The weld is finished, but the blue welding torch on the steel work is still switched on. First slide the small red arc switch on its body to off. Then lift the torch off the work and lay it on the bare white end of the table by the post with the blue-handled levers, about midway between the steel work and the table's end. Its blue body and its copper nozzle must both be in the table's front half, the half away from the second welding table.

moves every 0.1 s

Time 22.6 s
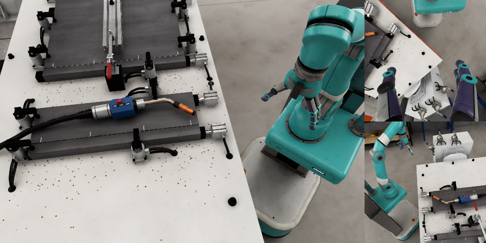C556 R565637352500600500580500440106t500437622i510562623m490562623e605615390

Rt500501500i500499500m500499500
R497502502500502500500t500509500i500491500m500491500
R492504505500505500500t500512500i500488500m500488500
R484509510500511500500t500511499i500489499m500489499
R476513515500517500500t500508499i500490499m500490499
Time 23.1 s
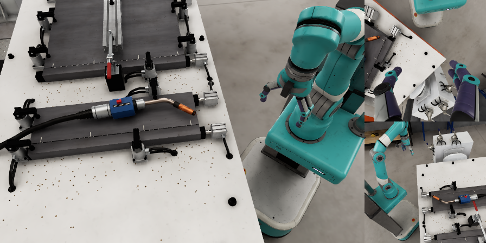C556 R560639355500600500573500432086t500449622i510550623m490550623e605615391

R467518521498523501500t500507500i500489500m500489500
R459522526497529501500t500506500i500488500m500488500
R455524529496533501500t500506500i500488500m500488500
R454525530494535501500t500507500i500495500m500495500
R454526530492536501500t500507500i500495500m500495500
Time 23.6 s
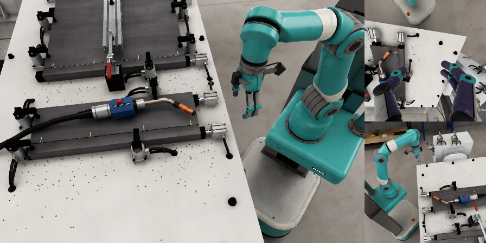C556 R538651368498600492527493404063t500458622i510536623m490536623e599616393

R454525530491538501500t500508500i500496500m500496500
R453525530490539501500t500498500i500499500m500499500
R454525530489540501500t500505500i500493500m500493500
R455525530487541500500t500501500i500499500m500499500
R456525529486542500500t500504500i500499500m500499500
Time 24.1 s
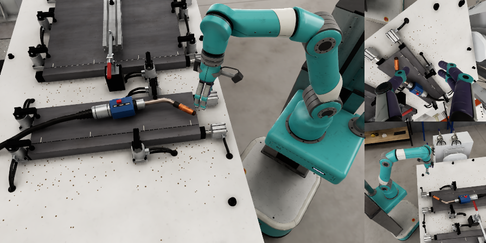C556 R515664383488596476458474413053t500464622i510531623m490531623e587619398

R456524528485542499500t500503500i500498500m500498500
R458523528485541499500t500512499i500491499m500491499
R459523527484541499500t500502500i500501500m500501500
R461522526483541499500
R462522525482540499500
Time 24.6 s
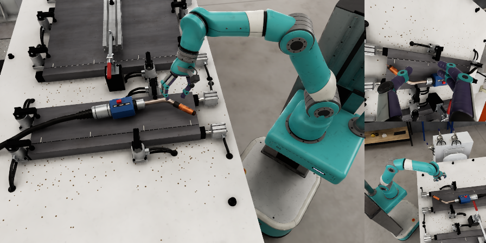C556 R493676396470589465413460473048t500468622i510530623m490530623e576625406

R462521524482540499500
R463521523481540498500
R464520523481540498500
R464520523480540499500
R465520522480540500500
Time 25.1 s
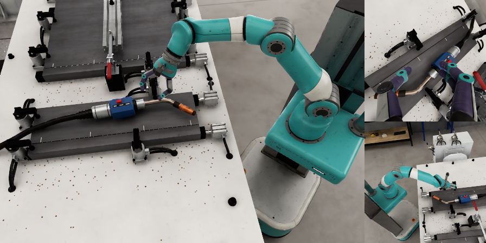C556 R474687408448578465419468549051t500467622i510532623m490532623e567633412

R465520521479539500500
R466520520479539500500
R469518518481535500500
R474514515484530501500
R481510511488522502500
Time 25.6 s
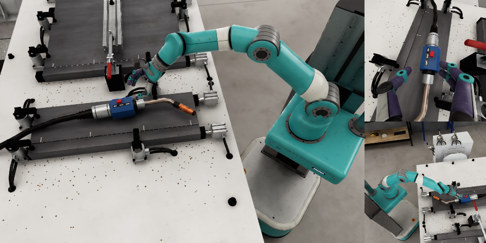C556 R458695418431569478464494593051t500467622i510532623m490532623e560641415

R487507507492516501500
R491504504495510501500
R495502501497505501500
R498501500
R499500500500501500500
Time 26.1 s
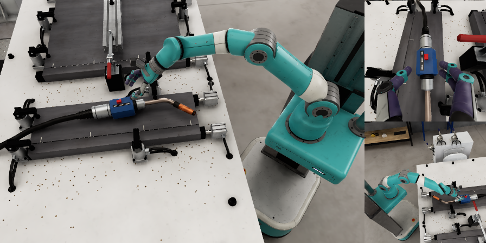C556 R455697420428567481475500597051t500467622i510532623m490532623e558644415

hold
R500500499
Rt500501500i500499500m500499500
R494501497500500501500t500509500i500491500m500491500
R485502494499500503500t500512500i500488500m500488500
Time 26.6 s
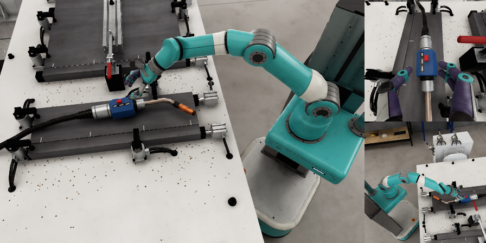C556 R453697419427566482476500597043t500471623i510528623m490528623e557644414

R475504491499500504500t500512500i500488500m500488500
R469505489499500506500t500504499i500497499m500497499
R466507488499501506500t500512496i500491497m500491497
R467509488498501506500t500503499i500498499m500498499
R475513491499500505500t500511497i500492498m500492498
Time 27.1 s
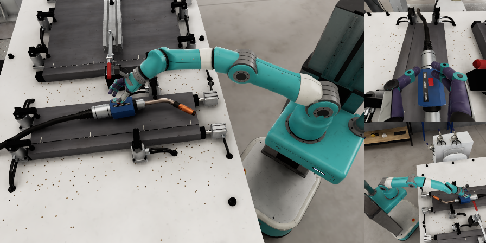C556 R438701413422559481477500597019t500484620i510517622m490517622e548661413

R486517495t500498502i500500502m500500502
R496516498t500504499i500497500m500497500
R502513500t500511496i500491498m500491498
R506508502500500499500t500497501i500501501m500501501
R509503503500500498500
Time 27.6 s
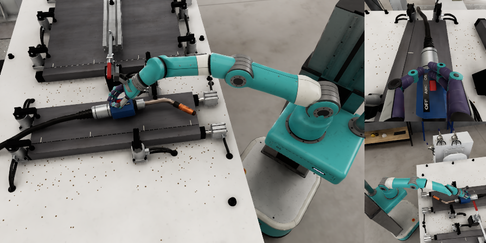C556 R437707412421558481476500597005t500491619i510511621m490511621e546667412

R511501502501500497500
R511500502501500497500
R509500502m500502500
hold
hold
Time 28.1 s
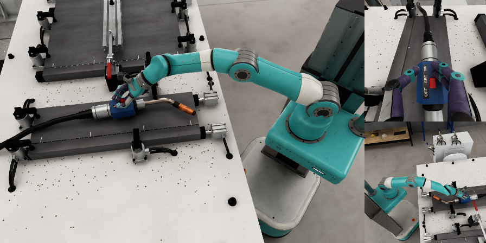C556 R441707414423561481476500597020t500483622i510516623m490517623e548660413

Rm500499500
Rt500499500i500501500m500501500
R499498501501500499500t500490500i500510500m500509500
R499497504503500498500t500482500i500518500m500517500
R502497507504501498500t500476500i500524500m500524500
R506498508506501497500t500475500i500525500m500525500
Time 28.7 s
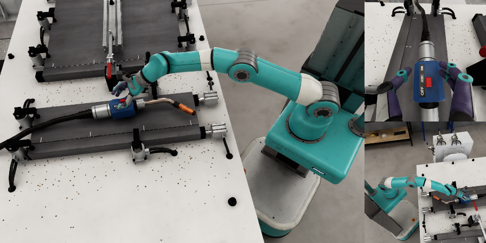C556 R441707416425564484477497597058t500463622i510535624m490535624e548661413

R510501507506500497500
R511505506506500497500i500510499m500510499
R510511505505500497500
R507517502505500497500
R504524500
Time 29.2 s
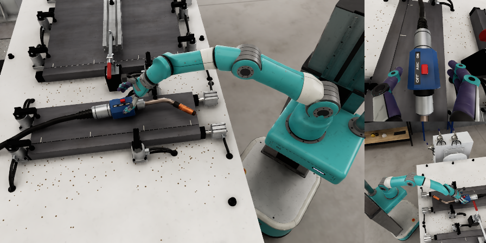C556 R446712418428569491476488596085t500450622i510549623m490549623e550656412

R502529500
R501528500
R500524500
R500517500
R500512500
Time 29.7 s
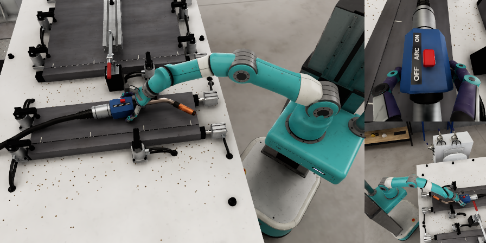C556 R446724418428569491476488596085t500450622i510549623m490549623e548661412

R500507500
R500503500
hold
hold
R500503500t500506500i500495500m500495500
R500504500t500513500i500488500m500488500
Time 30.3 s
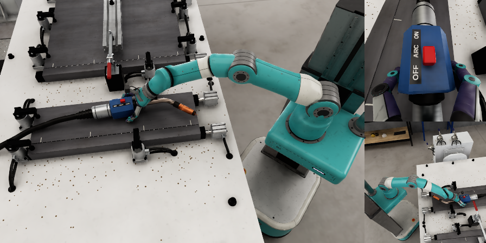C556 R446725418428569490476489597084t500450622i510548623m490549623e547662413

Ri500488500m500488500
Ri500488500m500488500
Rt500507500m500488500
R499503500t500506500i500501500m500488500
Rt500508500m500501500
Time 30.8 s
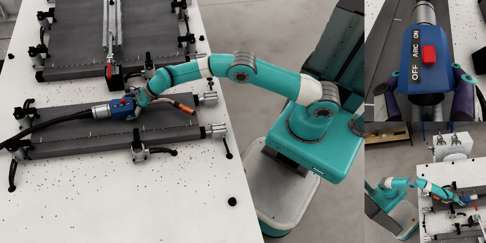C556 R446725418428569490476489597062t500460622i510538623m490533623e547662413

Rt500506501
Rt500507500i500491500m500492499
Rt500516499i500483499m500481497
Rt500524496i500477497m500475495
Rt500525496m500478496
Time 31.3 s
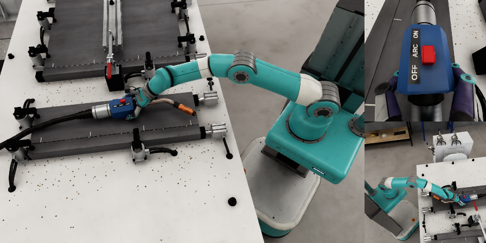C556 R446725418428569490476489597058t500462622i510536623m490531623e547662413

Rt500527494i500478496m500478495
Ri500478496
R500501500
R501493501
R502483501502500499500
R504468500502500499500
R507456499502500499500
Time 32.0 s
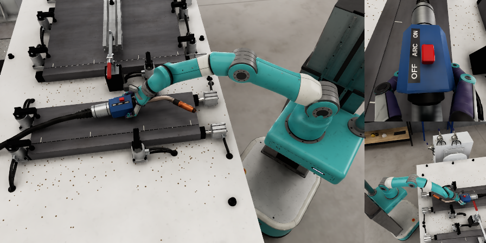C556 R446723418429570491476489596057t500462622i510536623m490531623e548659412

R510452499501501498500
R514446499501501497500
R516442498501501497500
R518442497501501497500
R519443497500501497500
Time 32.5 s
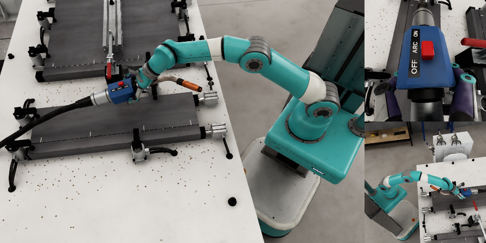C556 R453696417434575494477487596057t500462622i510536623m490531623e555646410

R521443496500501498500
R523443495500501499500
R524445494500501499500
R524449495499500500500
R522454495499500501500
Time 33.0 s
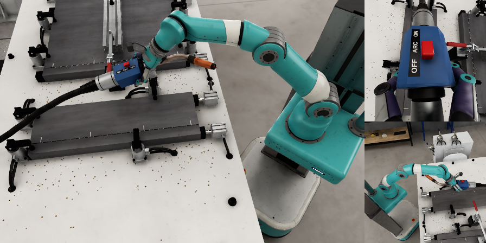C556 R463671415440580497478487597057t500462622i510536623m490531623e563636408

R518463497499500501500
R514472497
R509482499
hold
hold
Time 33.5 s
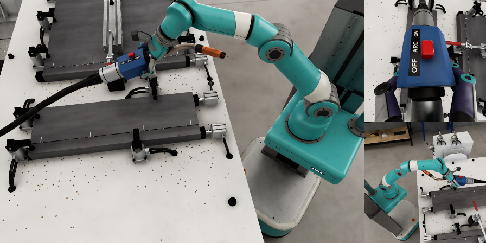C556 R468662414441581498479487597057t500462622i510536623m490531623e565634407

hold
R505493491499500503500
R508493479499501503500
R511494464499501504500
R512496454498502504500
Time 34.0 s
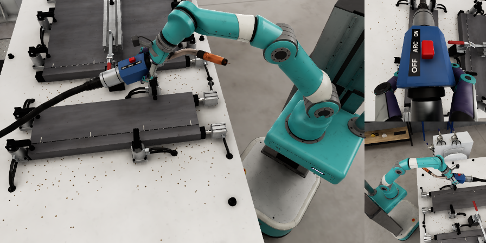C556 R470662406441581499481487597057t500463622i510537623m490531623e568631403

R513500446498502503500
R514504442498502503500
R514509441499502503500
R512514442498501503500
R510521445498500502500
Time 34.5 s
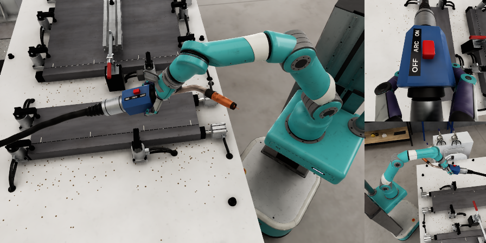C556 R475668378440580505489486599057t500463622i510537623m490532623e574627391

R508528448497500502500
R507534453
R505539457497499502500
R502543462
R500547466
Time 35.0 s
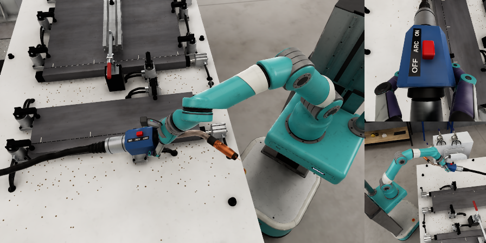C556 R476688356440580506493488599057t500463622i510537623m490531623e570633379

R497549471498497501500
R495553477497496501500
R492554484
R491553489497495500500
R492549492497495500500
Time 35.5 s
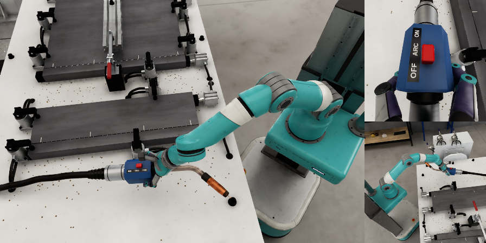C556 R472715345439579503492490599057t500463622i510537623m490531623e561646372

R495544494497495500500
R498537497
R501530498498496501500
R503523499
R504516499499496500500
